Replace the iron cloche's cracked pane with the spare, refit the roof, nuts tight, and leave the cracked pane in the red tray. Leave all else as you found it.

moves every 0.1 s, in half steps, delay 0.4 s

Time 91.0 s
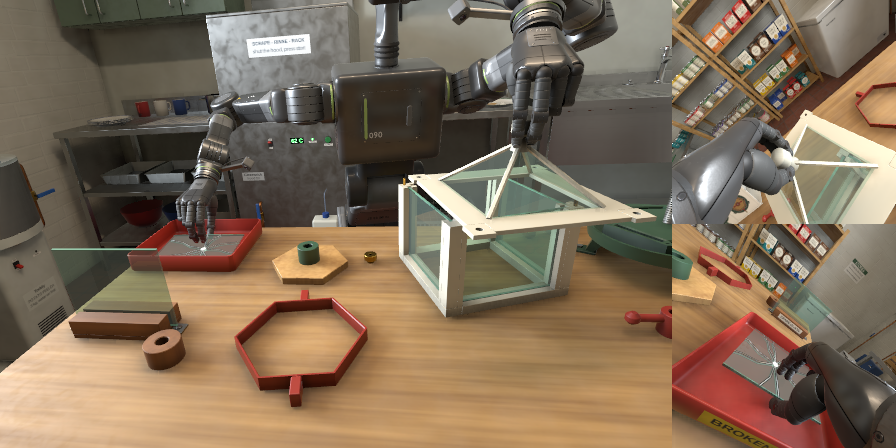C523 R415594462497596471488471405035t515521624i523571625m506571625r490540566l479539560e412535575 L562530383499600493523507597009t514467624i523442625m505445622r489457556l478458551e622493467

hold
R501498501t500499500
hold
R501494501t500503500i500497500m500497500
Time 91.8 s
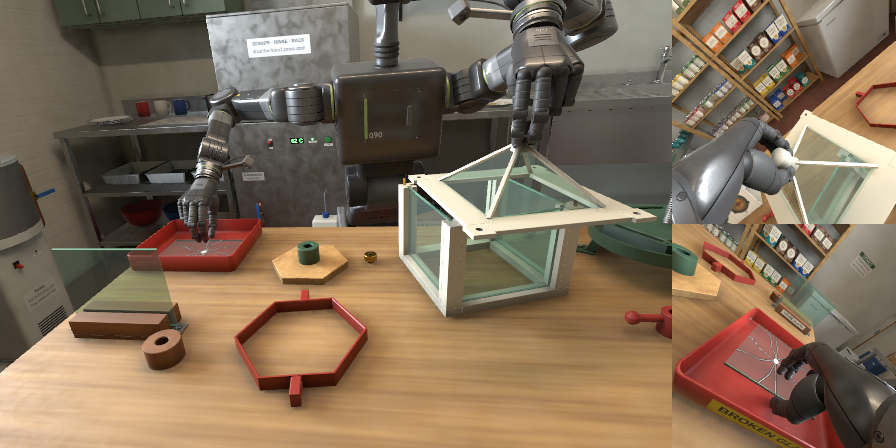C523 R416594465497597476488476404033t515523624i523571625m506571625r490540566l479539560e412532575 L562530383499600493523507597009t514467624i523442625m505445622r489457556l478458551e622493467

R497414462503500500500t500504499i500497499m500497499r499500500l500499500e479444462
R491426426504500499500t501512496i499493499m500493498r500500498l500500498e457478428
R490444398t499488504i501506502m500506503r500500501l500500501e443504400
R488456391503500500500m500505502e444516390
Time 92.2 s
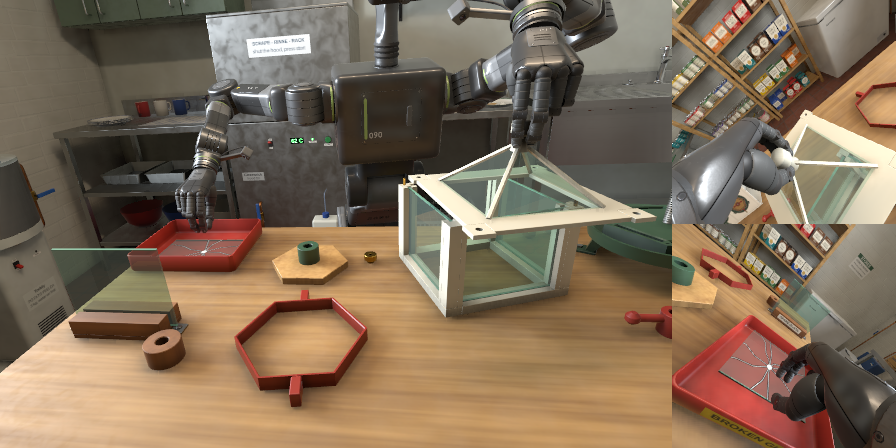C523 R416586465497597476488476404020t515530624i523565625m506565625r490540566l479539560e412525575 L562530383499600493523507597009t514467624i523442625m505445622r489457556l478458551e622493467

R490462389503500500500r500500502e450522385
R488462391503500500500e460524384
R488462388t500498500e470526377
R488464388501500501500
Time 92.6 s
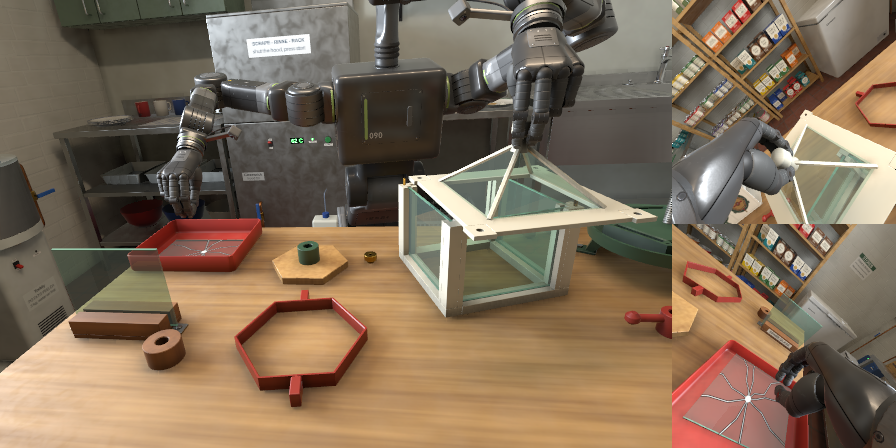C523 R414574452498598479488478403005t516540621i523560624m506560624r490540564l479539558e405518563 L562530383499600493523507597009t514467624i523442625m505445622r489457556l478458551e622493467

R488466388503500500500
R488466388503500500500
R488466391
R487466392501500501500
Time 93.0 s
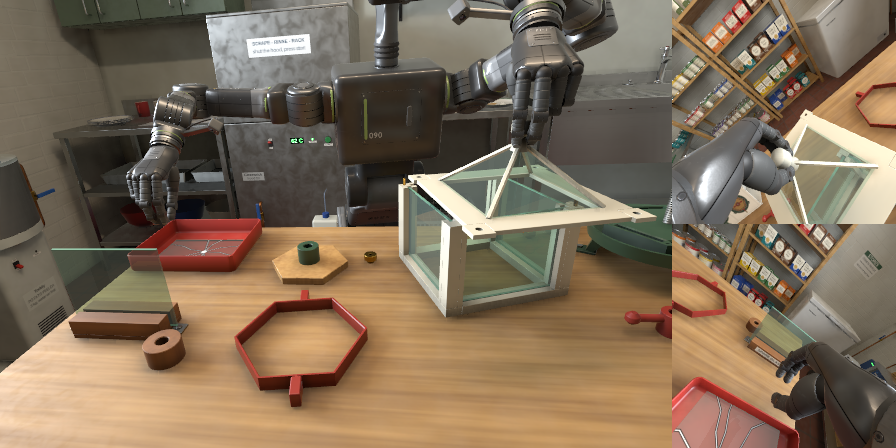C523 R411567427498598481488481403021t515529625i524566625m506565625r490540566l479539560e397523539 L562530383499600493523507597009t514467624i523442625m505445622r489457556l478458551e623493467

R488466396501500501500
R491470405501500501500e531504395
R493476430e527494420
R493482457500500503500
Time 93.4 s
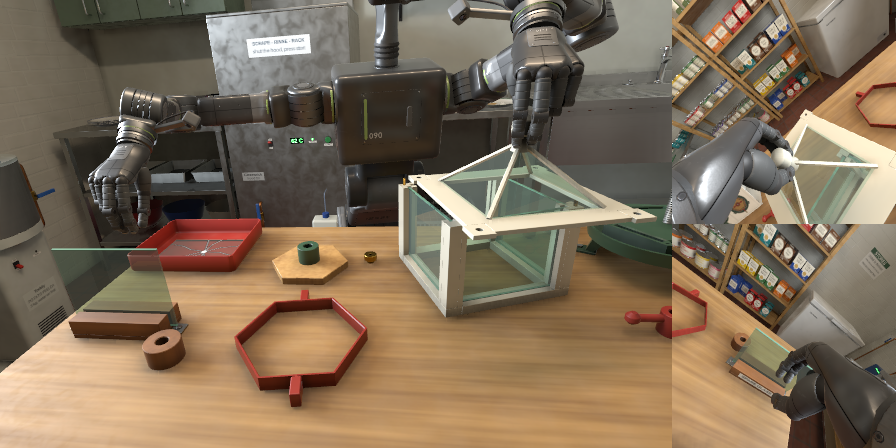C523 R409561407499599484488484402022t515528625i524566625m506565625r490540566l479539560e396528515 L562530383499600493523507597009t514467624i523442625m505445622r489457556l478458551e623493467

R496490484
R499494496
hold
Lt502483494
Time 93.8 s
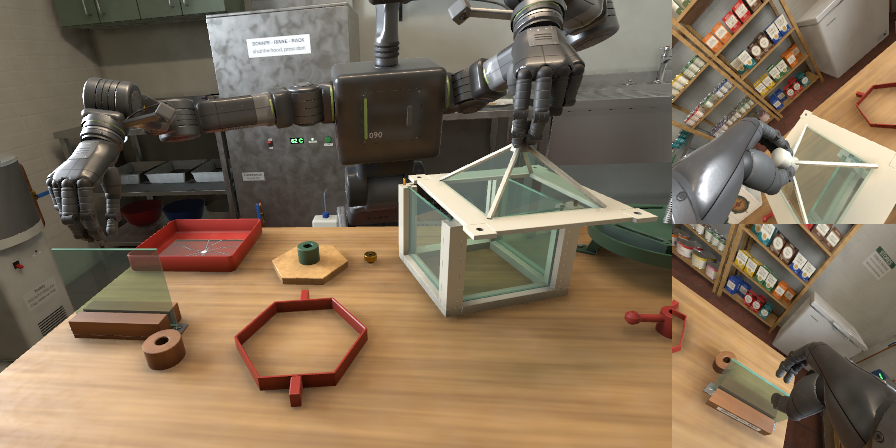C523 R407556387499599485488486402022t515528625i524566625m506565625r490540566l479539560e401530495 L562530383499600493523507597009t514467624i523442625m505445622r489457556l478458551e623493467

hold
R501502504
R501512504
R501528504
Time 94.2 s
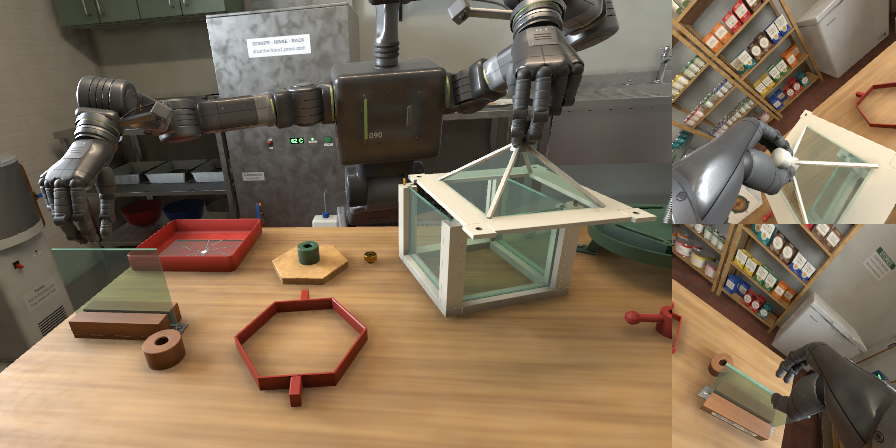C523 R406555385498599486489486402022t515528625i524566625m506565625r490540566l479539560e402530492 L562530383499600493523507597009t514467624i523442625m505445622r489457556l478458551e623493467

R501542504
R501544504
R501536504
R503520503
R503508503
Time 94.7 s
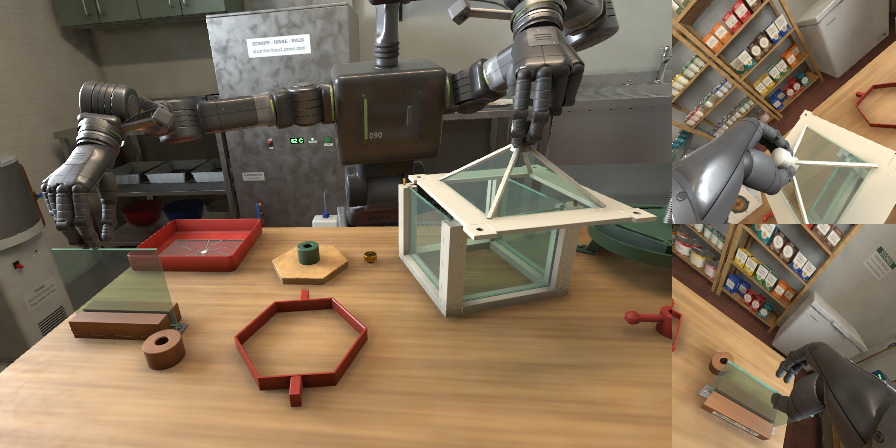C523 R406559385498599486488485402022t515528625i524566625m506565625r490540566l479539560e402531493 L562530383499600493523507597008t514466624i523442625m505445622r489457556l478458551e623493467

hold
hold
Rt500504500i500497500m500497500
Rt500506500i500495500m500495500
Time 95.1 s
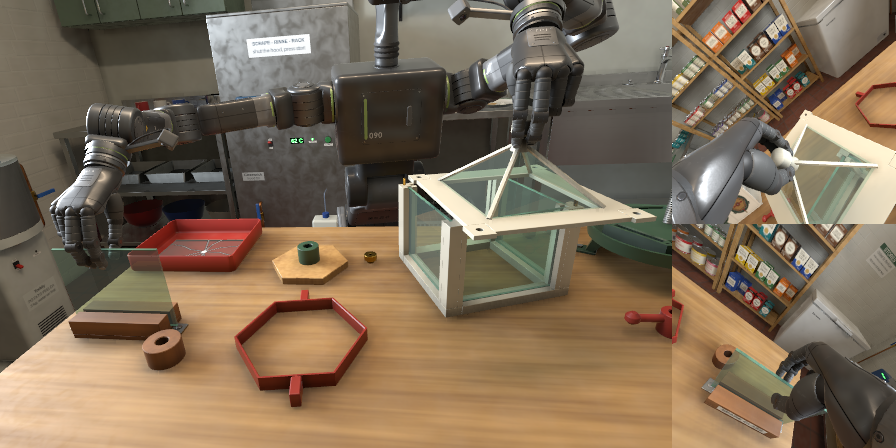C523 R406567385498599486488486402022t515528625i524566625m506565625r490540566l479539560e402532494 L562530383499600493523507597008t514466624i523442625m505445622r489457556l478458551e623493467

Rt500506500i500494500m500495500
Rt500505500i500494500m500495500
Rt500505500i500494500m500495500
Rt500505500i500494500m500495500
Rt500505500i500494500m500495500
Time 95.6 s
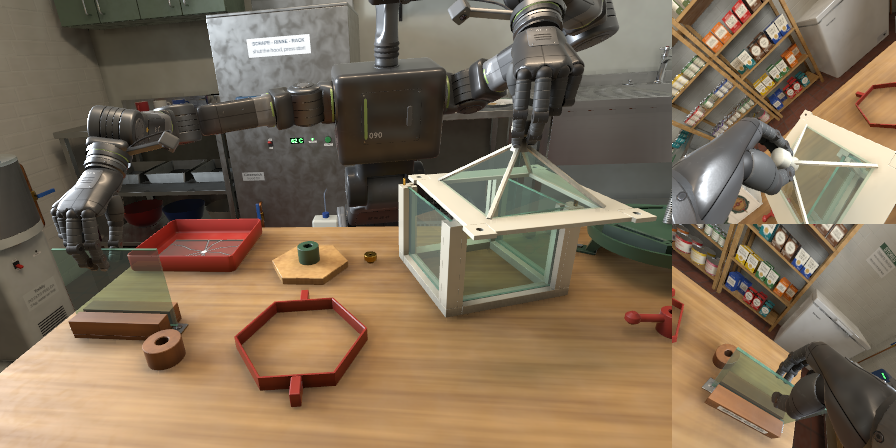C523 R406567385498599486488485402017t515531625i524563626m506563625r490540566l479539560e402532494 L562530383499600493523507597008t514466624i523442625m505445622r489457556l478458551e623493467

Rt500505500i500494500m500495500
Rt501512495i498494497m500495497r500500499
Rt505535481i495483491m499485490r500500497l500500498
Rt509551461i492473483m498476482
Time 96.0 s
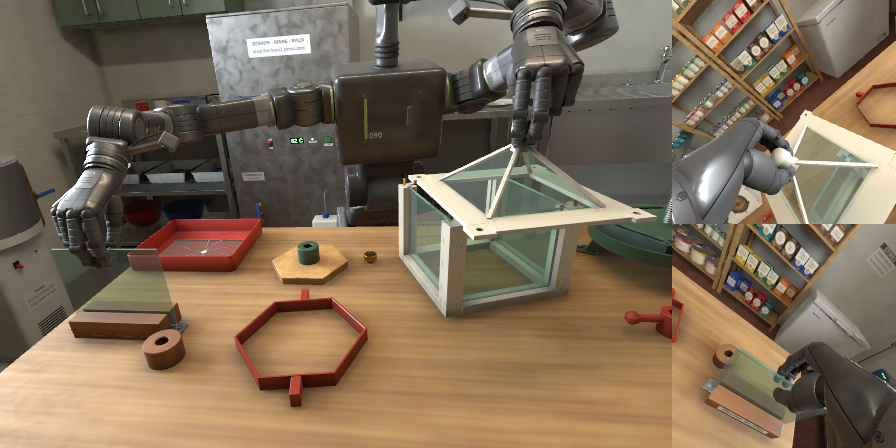C523 R406567385498599486488485402004t515537625i524556626m506556626r490540566l479539560e402532494 L562530383499600493523507597008t514466624i523442625m505445622r489457556l478458551e623493467

Rt511553456i493470481m499473480r500500497l501500497
R500492503i494469481r500500497
R501480504t511551457r500500497l501501497
R503466503r500500497
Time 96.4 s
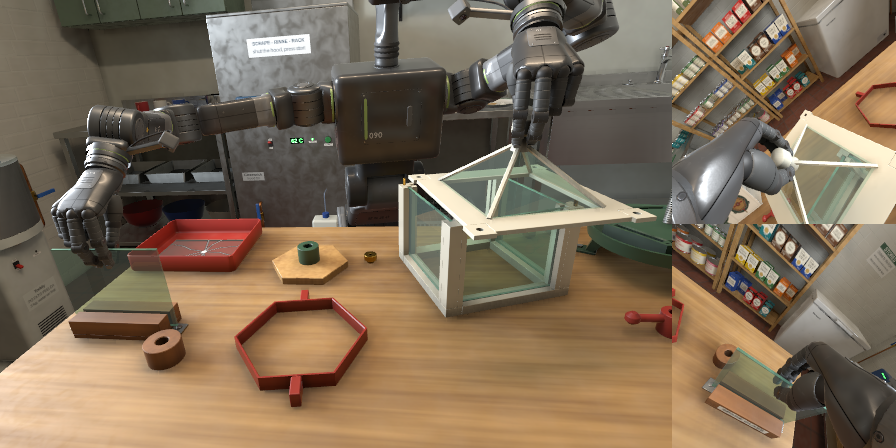C523 R406567385498599486488486402000t515540624i523554626m505554625r490540565l479539559e402532494 L562530383499600493523507597008t514466624i523442625m505445622r489457556l478458551e623493467

R503448503t510551458r500500497l500500498
R503436503l500500498
R501424504r500501497l500500498
R503414503500498500500
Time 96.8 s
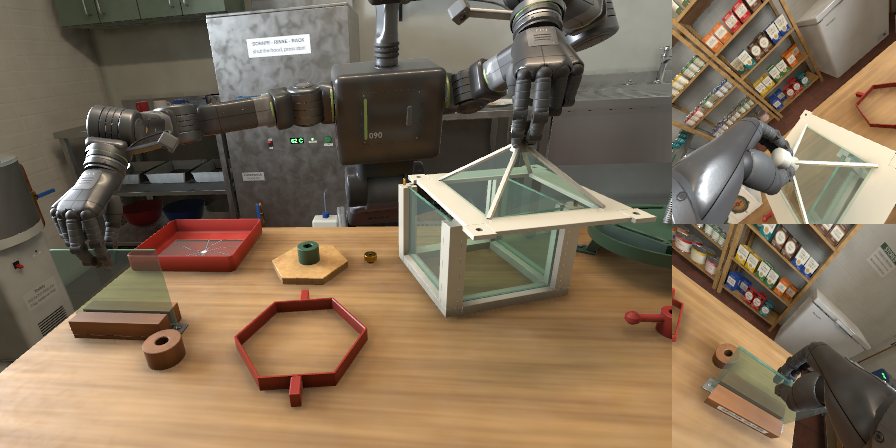C523 R406566385498599486488486402000t515542623i524554626m506554625r490540561l479540556e402532494 L562530383499600493523507597008t514466624i523442625m505445622r489457556l478458551e623493467

R503396503500496500500l500501498
R504384504500494500500
R512376508500494500500i492469480r499501499 Lt503484495
R525380512500494500500e521456470
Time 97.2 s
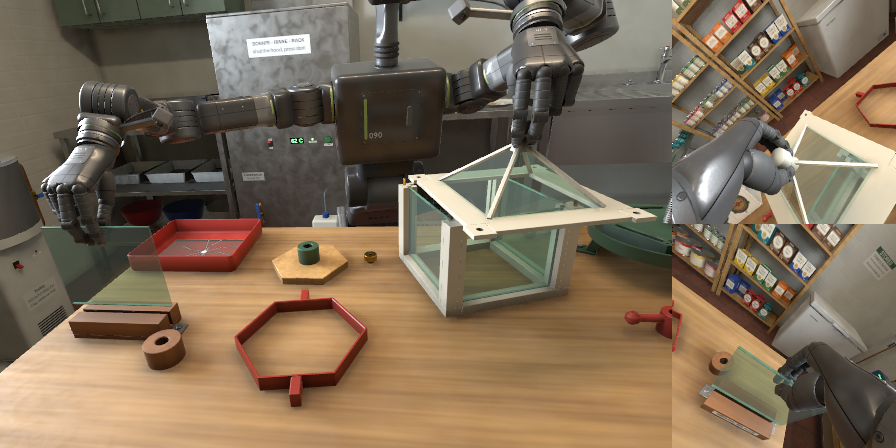C523 R406556385498599486488485402000t515542623i524554626m506554625r490540558l479540553e402530492 L562530383499600493523507597008t514466624i523442625m505445622r489457556l478458551e623493467

R552398520499494501500e515458481
R577420530499492501500r500502499l500501500
R601448538500492500500
R610470542500494500500
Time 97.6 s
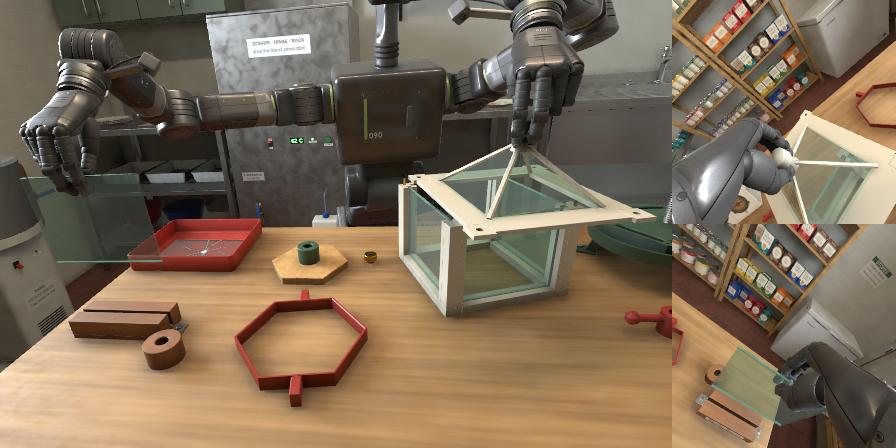C523 R407535385499599486492486401000t515542623i524554626m506554625r490541557l478541551e405525487 L562530383499600493523507597009t514466624i523442625m505445622r489457556l478458551e623493467

R613488542500494500500
R616496542500494500500
R613498542501494499500
R616498542501494499500
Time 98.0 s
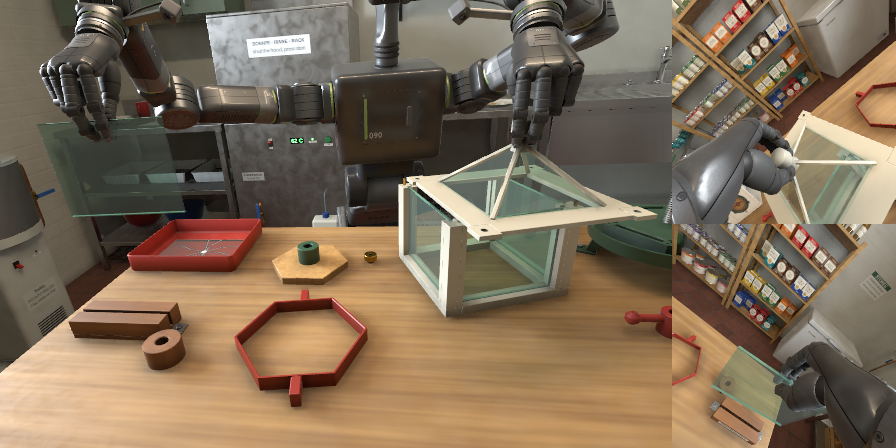C523 R420519390500599485497485401000t515542623i524553625m506554625r490543556l478542551e407519485 L562530383499600493523507597009t515467624i523442625m505445622r489457556l478458551e623493467

R616498542500494500500 Lt501484494
R617498544500494500500
R614496544500494500500
R614496544501494499500t509550459m498473480e533478462
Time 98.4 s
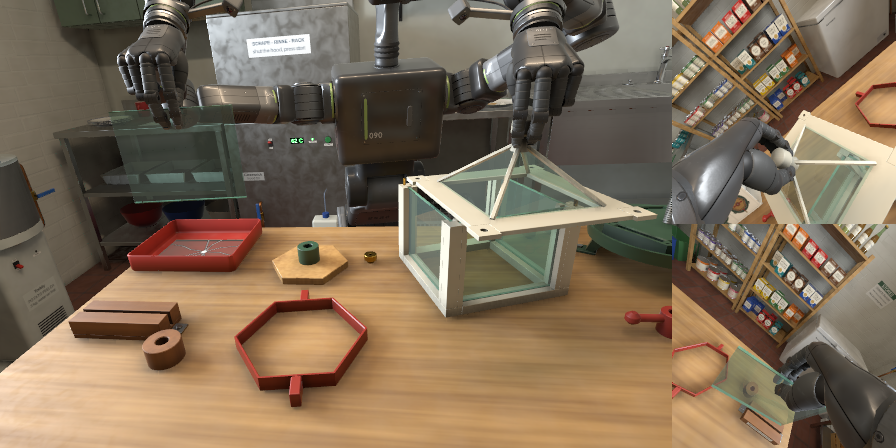C523 R443518398500599485500485401000t515542623i524553625m506554625r490543556l478542551e407518484 L562530383499600493523507597009t515467624i523442625m505445622r489457556l478458551e623493467

R613496542500494500500
R616498542500494500500
R616498542500492500500
R616498542
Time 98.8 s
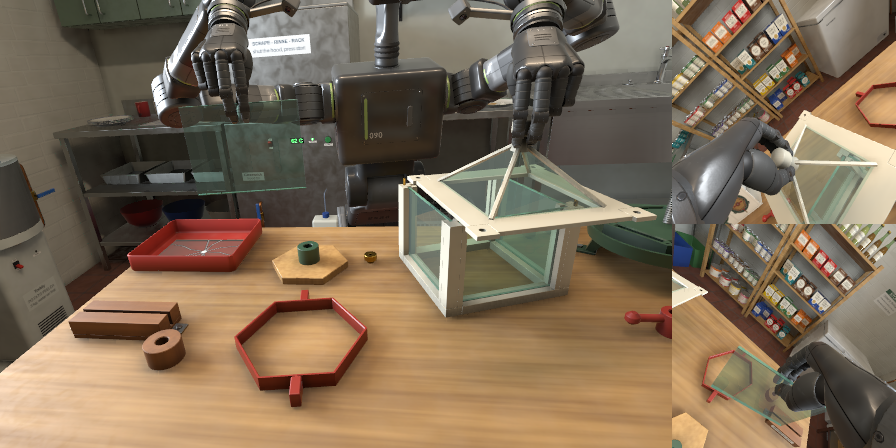C523 R466519406500599485504485401000t515542623i524553625m506554625r490543556l478542551e411517478 L562530383499600493523507597009t515467623i523442625m505445622r489457556l478458551e623493467

R616498542501494499500
R614498544500494500500
R612498544500494500500
R613498542500494500500e583464461 Le496498498
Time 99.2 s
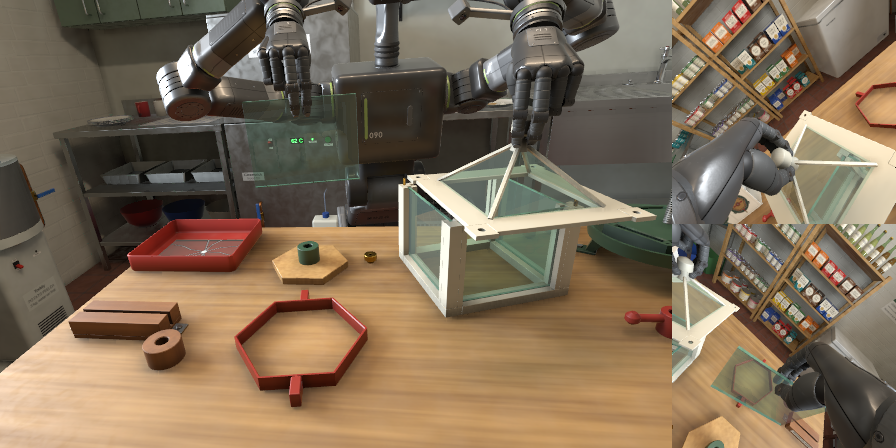C523 R488519414501599485508485401000t515542623i524553625m506554625r490543556l478542551e420512469 L562530383499600493523507597008t514467623i523442625m505445622r489457556l478458551e623493467

R614498544500494500500e584448473
R613496542500494500500e587448479
R612498544500494500500e593460479
R613496542500494497500e597454489
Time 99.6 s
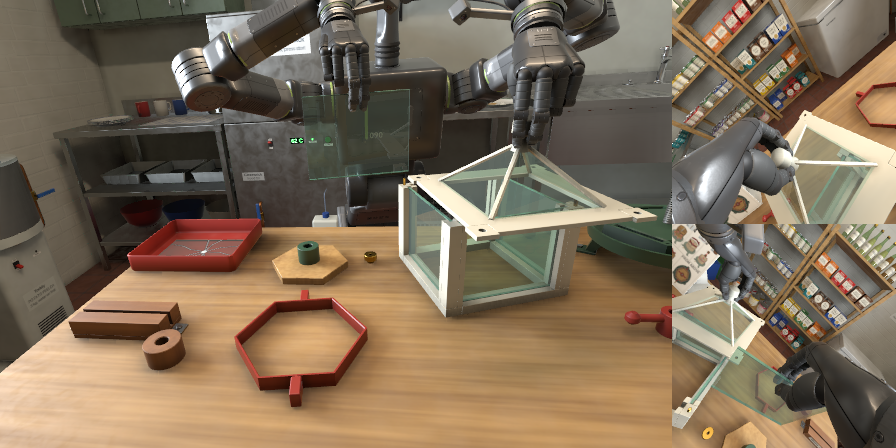C523 R511519421502599485512485402000t515542623i524553625m506554625r490543556l478542551e434506459 L562530383499600493523507597009t514467623i523442625m505445622r489457556l478458551e623493467

R606500541500494497500e589454499
R595498537500494500500e583464502
R570498528e563470507
R545496519e539470513
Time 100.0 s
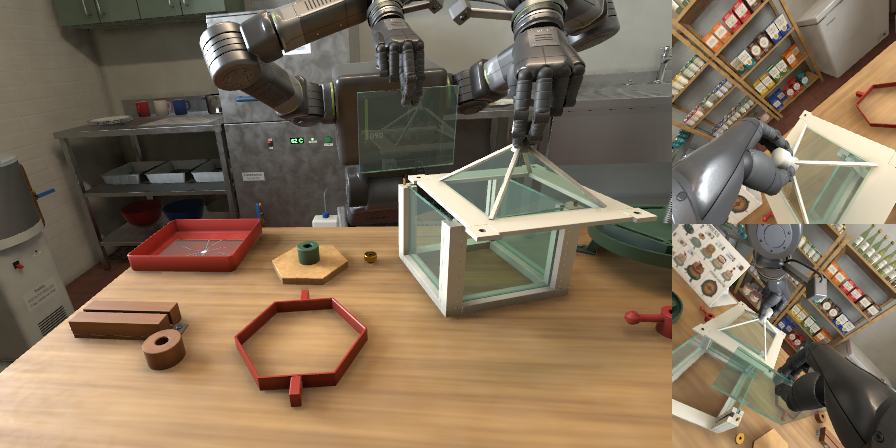C523 R534520429502599486516486402000t515542623i524553625m506554625r490543556l478542551e452497454 L562530383498600493523507597008t514467623i523442625m505445622r489457556l478458551e623493467

R518494511e514478512
R504494507499498499500e501492504
hold
hold
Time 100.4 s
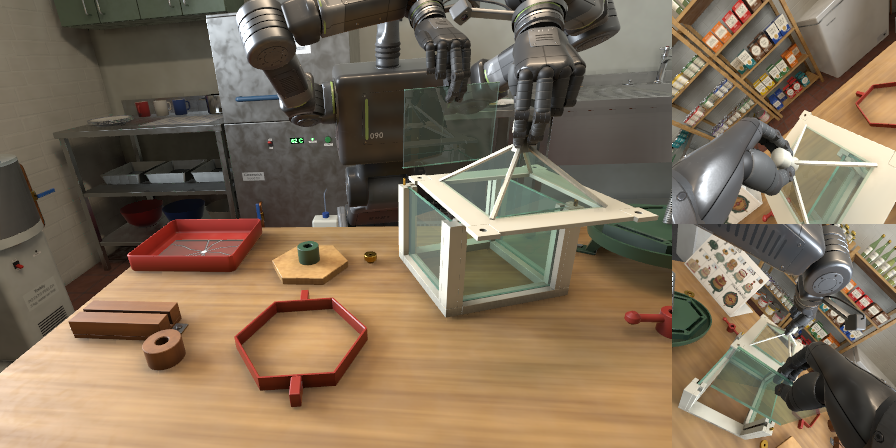C523 R553521436502599486520486403000t515542623i524553625m506554625r490543556l478542551e469489455 L562530383498600493523507597008t514467623i523442625m505445622r489457556l478458551e623493467

hold
hold
R497496503
R494496503
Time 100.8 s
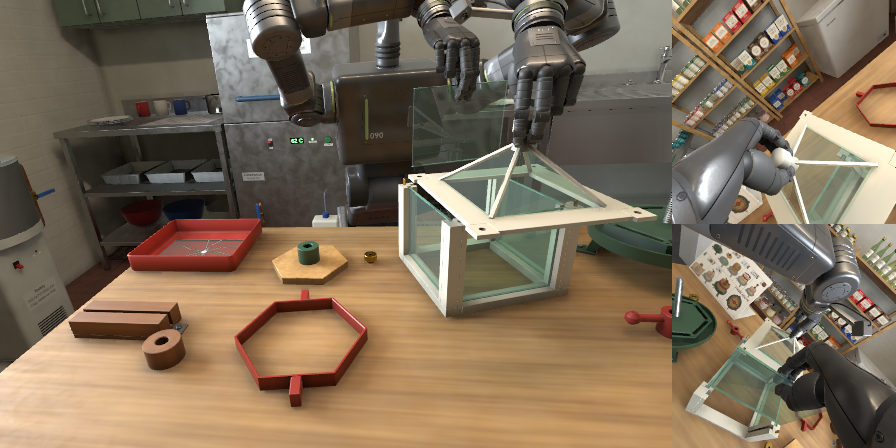C523 R556520437503599486520485403000t515542623i524553625m506554625r490543556l478542551e471485456 L562530383498600493523507597008t514467623i523442625m505445622r489457556l478458551e623493467

hold
R496496504
hold
hold
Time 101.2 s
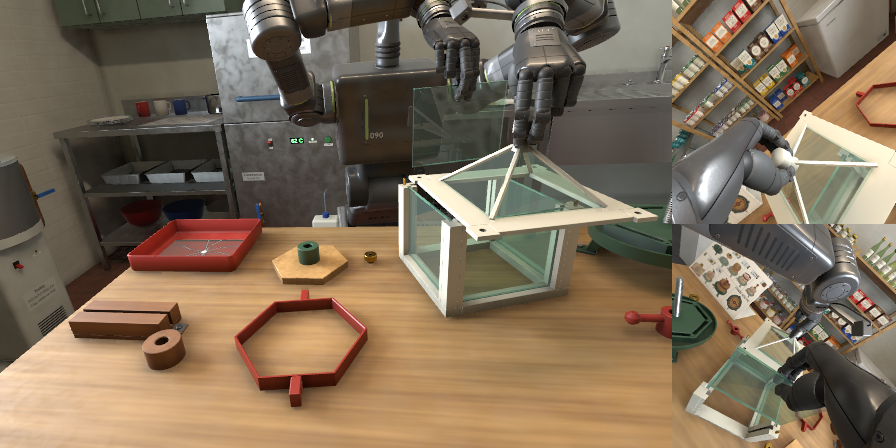C523 R556520437503599486520485403000t515542623i524553625m506554625r490543556l478542551e471485456 L562530383498600493523507597008t514467623i523442625m505445622r489457556l478458551e623493467

R497506506
R497516508497500500500
R497524508496502498500
R497524508494502497500 Lt500484495
R497524508t509550460i492468479
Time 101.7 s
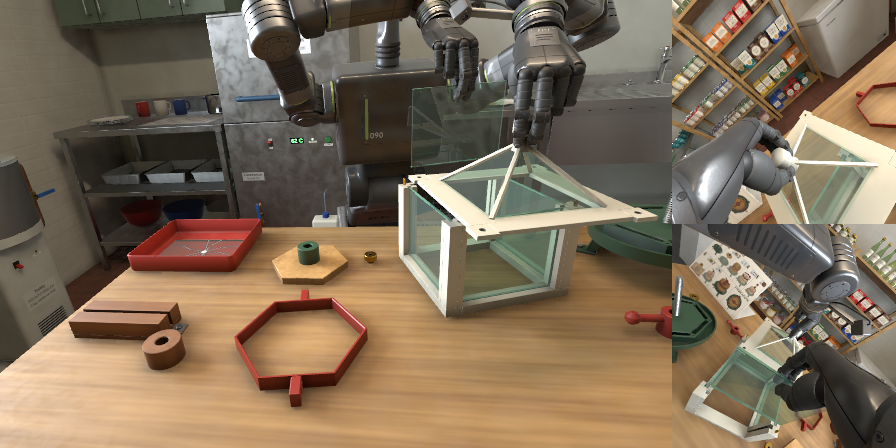C523 R555520437503599486520485403000t515542623i524553625m506554625r490543556l478542551e471486456 L562530383498600493523507597008t514467623i523442625m505445622r489457556l478458551e623493467

R497518506
R498508504
R498500504
hold
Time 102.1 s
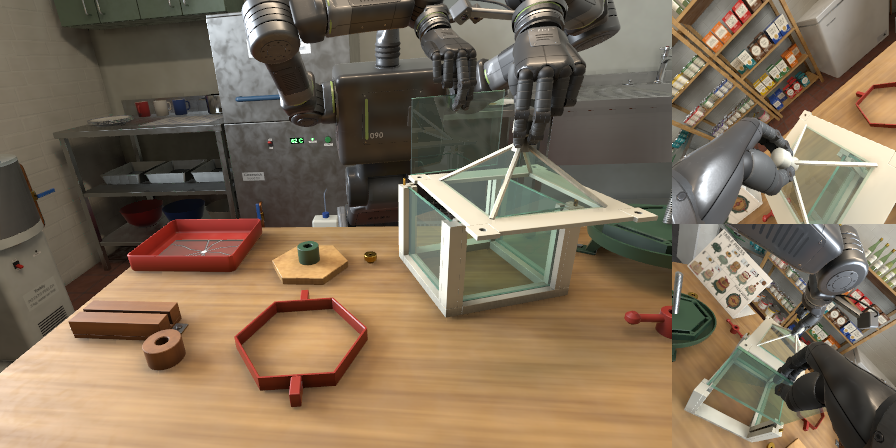C523 R555525438503599484520483403000t515542623i524553625m506554625r490543556l478542551e470487455 L562530383498600493523507597009t514467623i523442625m505445622r489457556l478458551e623493467

hold
R497498503
R497502503500498500500
R497504503
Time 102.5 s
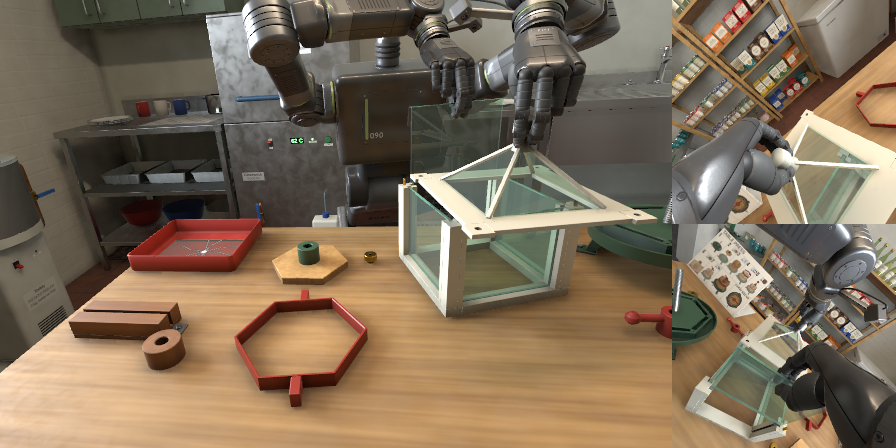C523 R555528438504598483519483403000t515542623i523553625m506554625r490543556l478542551e470488455 L562530383498600493523507597009t513467624i523442625m505445622r489457556l478458551e623493467

R500506503
R500506503 Lt502484495
R498506504
R497506503
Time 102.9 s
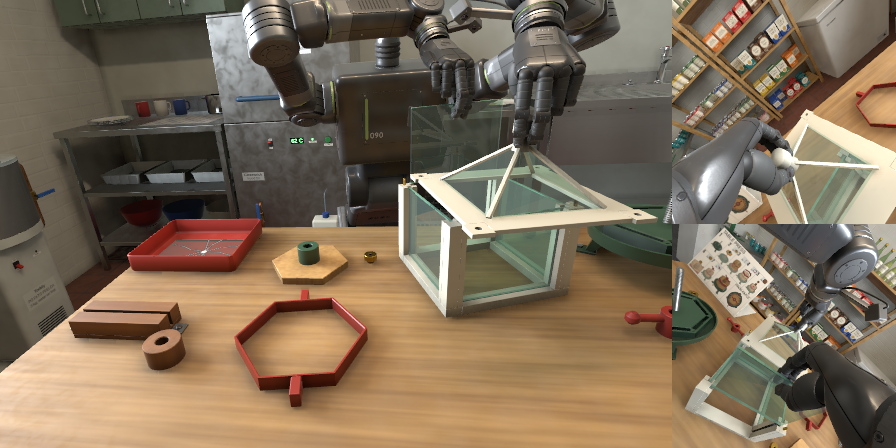C523 R555529438504598483520483404000t515542623i523553625m506554625r490543556l478542551e470488454 L562530383498600493523507597009t513467624i523442625m505445622r489457556l478458551e623493467

R497504503
R497502503
hold
R498498504
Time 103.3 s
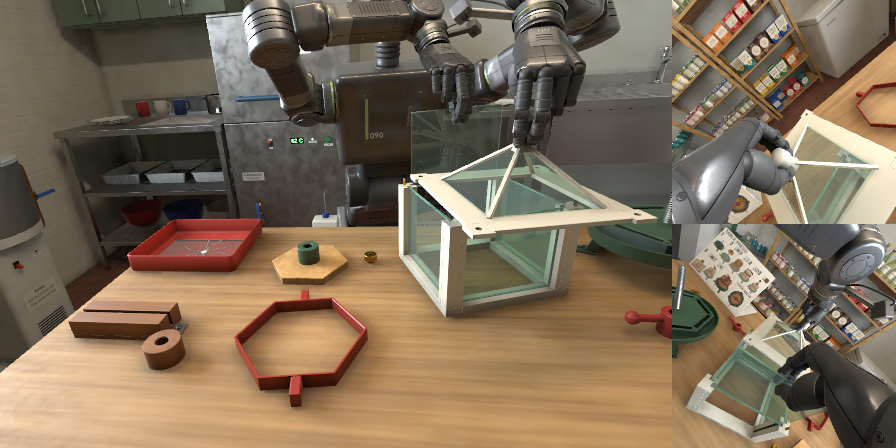C523 R555531438504598483520483404000t515542623i523553625m506554625r490543556l478542551e470489454 L562530383498600493523507597009t514467624i523442625m505445622r489457556l478458551e623493467

Rt508550461i492468479
hold
R497498503
R497506503
